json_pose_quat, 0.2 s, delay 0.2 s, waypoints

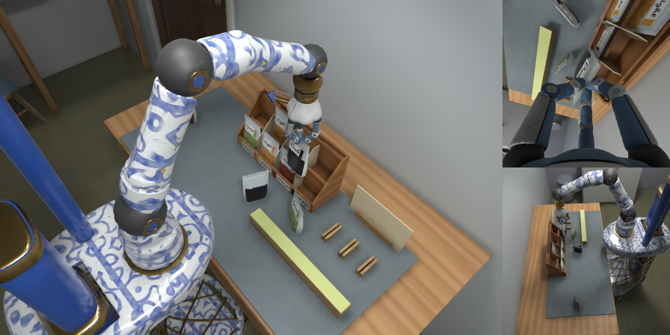R 519 -51 292, -1 -2 -100, 99 -15 -1, 0, tips 0 -9 147, 6 4 147, -6 4 146. Base. Camera -55 -486 1078, 41 45 -79, 74 -67 0
{"arm": {"position": [0.519, -0.051, 0.292], "rotation": [0.004, 0.760, 0.650, -0.011], "gripper": 0.000, "thumb": [0.000, -0.009, 0.147], "index": [0.006, 0.004, 0.147], "middle": [-0.006, 0.004, 0.146]}, "base": [0.000, 0.000, 0.000]}

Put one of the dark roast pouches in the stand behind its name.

{"arm": {"position": [0.541, -0.091, 0.279], "rotation": [0.003, 0.729, 0.685, 0.001], "thumb": [0.000, 0.002, 0.141], "index": [-0.008, -0.005, 0.137], "middle": [0.006, -0.004, 0.137]}, "base": [0.000, 0.000, 0.001]}
